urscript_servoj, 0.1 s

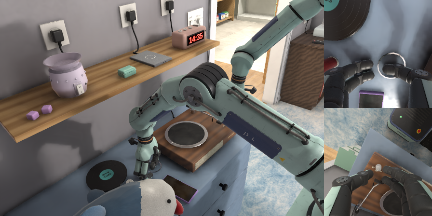R joints -12 36 -6 108 -35 40 -101, 593 -168 129, 11 5 -99, -45 89 0, 23, tips 0 -24 177, 15 22 178, -15 22 178. L joints -5 61 -16 74 -22 53 96, 706 253 3, 0 0 -100, 30 -95 0, 20, tips 0 22 159, 15 -20 160, -15 -20 160. Torso joints 477. Camera 94 720 802, 62 -57 -53, -71 -70 -7
servoj([-0.2019, 0.6226, -0.1074, 1.8862, -0.6184, 0.7013, -1.7684]) # right
rq_move(216) # right
set_thumb([0.000, -0.024, 0.177]) # right
set_index([0.015, 0.022, 0.178]) # right
set_middle([-0.015, 0.022, 0.178]) # right
servoj([-0.0854, 1.0634, -0.2842, 1.2941, -0.3844, 0.9186, 1.6760]) # left
rq_move(222) # left
set_thumb([0.000, 0.022, 0.159]) # left
set_index([0.015, -0.020, 0.160]) # left
set_middle([-0.015, -0.020, 0.160]) # left
set_torso([0.477])

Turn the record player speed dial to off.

servoj([-0.1917, 0.6604, -0.1163, 1.8975, -0.6203, 0.6397, -1.7373]) # right
set_thumb([0.000, -0.025, 0.177]) # right
servoj([-0.0861, 1.0623, -0.2844, 1.2939, -0.3847, 0.9206, 1.6753]) # left
rq_move(221) # left
set_thumb([0.000, 0.023, 0.159]) # left
